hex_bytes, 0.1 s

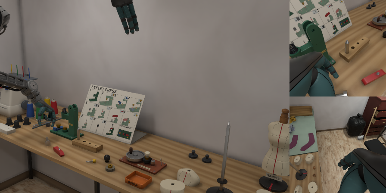R -50 59 1094, 22 88 42, 35 33 -88, 96, tips 15 -12 123, 21 106 124, 4 106 125, -13 107 122. L -528 662 1628, 2 89 -45, -81 -25 -53, 35, tips 15 -12 125, 15 -81 126, 6 -44 74, -10 -40 66. Base. Camera 784, 1 28 96, 100 -3 0

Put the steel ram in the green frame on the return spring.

8008008008008008000008008008008008008008008008008008008007B37EB8E98A37BF93AA25800800800800800800800800800800800800800800800
